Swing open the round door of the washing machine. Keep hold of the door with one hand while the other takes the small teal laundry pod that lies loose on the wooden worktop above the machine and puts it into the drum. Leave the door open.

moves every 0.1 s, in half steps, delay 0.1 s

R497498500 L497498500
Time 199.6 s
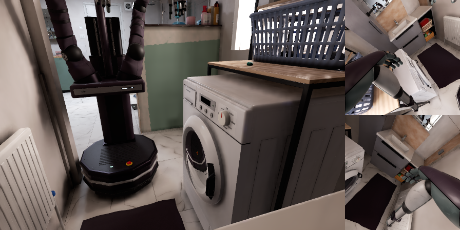C521 R440467445500600500526500404114t515476637i521609641m504609641r487610636l472611618e353428517 L504465529500600500474500596114t515524637i521391641m504391641r487390636l472389618e444440620

R497502500 L497502500
R497512500e500514500 L499512501e500514500
R499528501e500530500 L499528501e500530500
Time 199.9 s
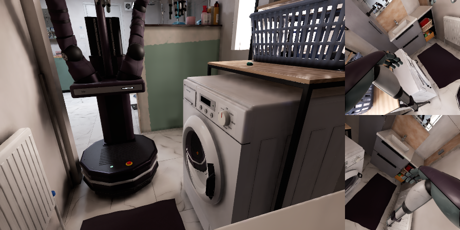C521 R440468445500600500527500404114t515476637i521609641m504609641r487610636l472611618e353428517 L504465528500600500474500596114t515524637i521391641m504391641r487390636l472389618e444440620

R499546501e500546500 L499544501e500546500
R499560501e499552501 L497558500e499554501
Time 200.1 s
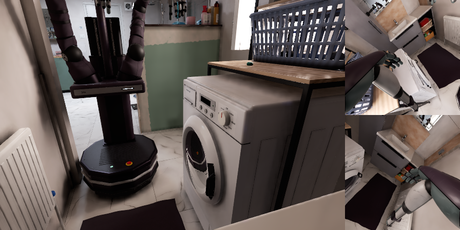C521 R440470445500600500527500404114t515476637i521609641m504609641r487610636l472611618e353432517 L504468529500600500474500596114t515524637i521391641m504391641r487390636l472389618e444443620

R497566500e497554500 L497566500e497558503
R497562500e497554500 L497564500e497558503
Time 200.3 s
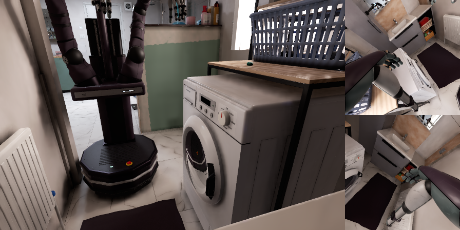C521 R440475445500600500527500404114t515476637i521609641m504609641r487610636l472611618e352436517 L504473528500600500474500596114t515524637i521391641m504391641r487390636l472389618e444448621

R497556500e497554500 L499558501e499556501
R499552501e500554500 L499550501e500554500
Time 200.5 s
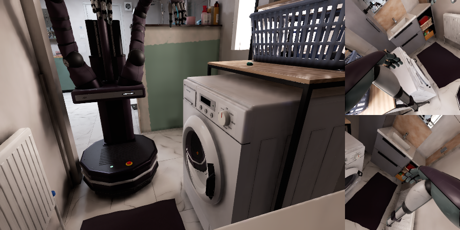C521 R440480445500600500527500404114t515476637i521609641m504609641r487610636l472611618e352440517 L504478528500600500474500596114t515524637i521391641m504391641r487390636l472389618e444452621

R499552501e500554500 L499550501e500554500
R499552501e500554500 L497550500e500554500
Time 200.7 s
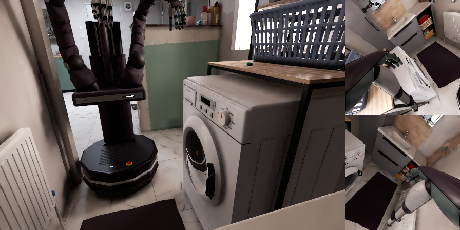C521 R440485445500600500527500404114t515476637i521609641m504609641r487610636l472611618e352445517 L504482529500600500474500596114t515524637i521391641m504391641r487390636l472389618e444456621

R497554500e500554500 L497554500e500554500
R497552500e500554500 L497552500e500554500
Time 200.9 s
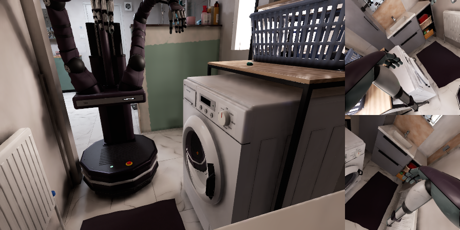C521 R440489445500600500527500404114t515476637i521609641m504609641r487610636l472611618e352449517 L504487529500600500474500596114t515524637i521391641m504391641r487390636l472389618e444461621

R497552500e500554500 L497552500e500554500
R499552501e500554500 L499552501e500554500
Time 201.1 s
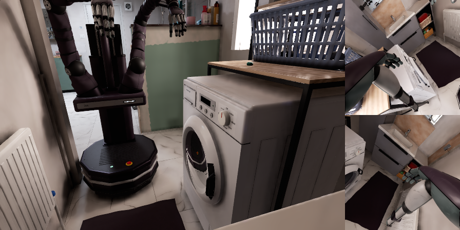C521 R440493445500600500526500404114t515476637i521609641m504609641r487610636l472611618e352451517 L504490528500600500474500596114t515524637i521391641m504391641r487390636l472389618e444463621

R499548501e500554500 L499548501e500554500
R497540500e503554500 L499540501e503552497
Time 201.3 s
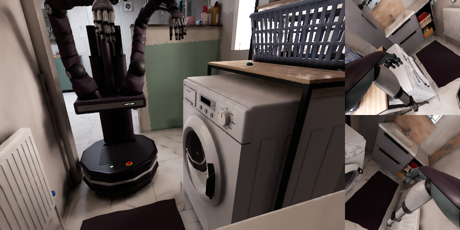C521 R440498445500600500527500404114t515476637i521609641m504609641r487610636l472611618e352458517 L504495528500600500474500596114t515524637i521391641m504391641r487390636l472389618e444470621

R497526500e503540500 L497524500e503538497
R497512500
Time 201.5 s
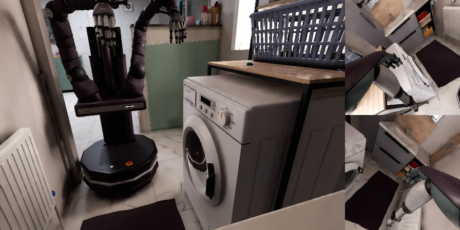C521 R440501445500600500527500404114t515476637i521609641m504609641r487610636l472611618e352460517 L504498529500600500474500596114t515524637i521391641m504391641r487390636l472389618e444472621

hold
hold
